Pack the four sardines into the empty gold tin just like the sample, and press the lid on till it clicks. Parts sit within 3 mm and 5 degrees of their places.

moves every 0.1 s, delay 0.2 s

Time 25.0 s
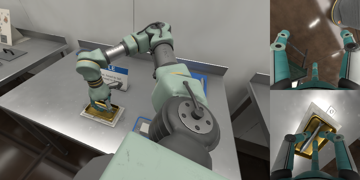C543 R465619344511599495471499404026t500478647i518511645m483511646e523546372 L402571117500600500546500589142t500582647i571459647m429459647e386523183 E438544

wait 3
R502493500t500493500i507503500m493504500
R505487501501498501500
R512482505501496501500t500495500i505503500
R522482510501492501500m498501500
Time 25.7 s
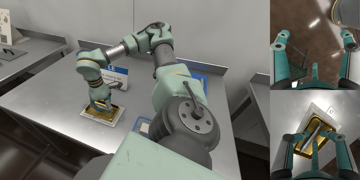C543 R465619344511599495471499404037t500473647i523513646m478513647e523546372 L402571117500600500546500589142t500582647i571459647m429459647e386523183 E438544

R536487517500488501500
R548492523500483501500
R556497528500480502500
R560498530500478502500
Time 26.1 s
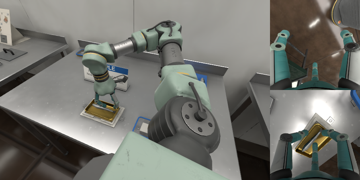C543 R473613349510599497481499402044t500470647i526515646m474515647e532544371 L402571117500600500546500589142t500582647i571459647m429459647e386523183 E438544

R561498531500478502500
R562498531501478501500
R562498531501478501500
R562498531501477501500
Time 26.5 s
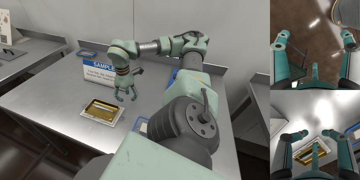C543 R493613359508600499506498400044t500470647i526515646m474515647e555552366 L402571117500600500546500589142t500582647i571459647m429459647e385523183 E438544

R562497531500477501500e550520464
R562497531500477501500e545512464
R562497531500478501500e538507466
R562498531500477501500e535500467
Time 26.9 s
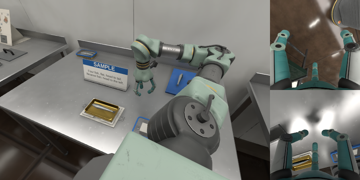C543 R513613370506600501531499405044t500470647i526515646m474515647e576561354 L402571117500600500546500589142t500582647i571459647m429459647e385524183 E438544

R562498531500477502500e529497470
R562497531500477502500e525492473
R562497531500478501500e520489478
R562497531500478501500e515487483
